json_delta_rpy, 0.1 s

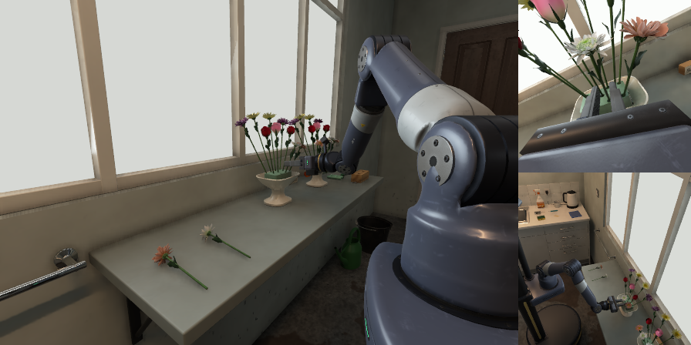R 449 -535 159, 95 -27 -14, -29 -95 -13, 20. Base. Camera 205 390 324, 36 -91 -21, -93 -37 0

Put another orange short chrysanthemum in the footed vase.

{"arm": {"position": {"x": -10.2, "y": 3.8, "z": 0.3}, "rotation": {"roll": 0.4, "pitch": 1.4, "yaw": 0.3}}}
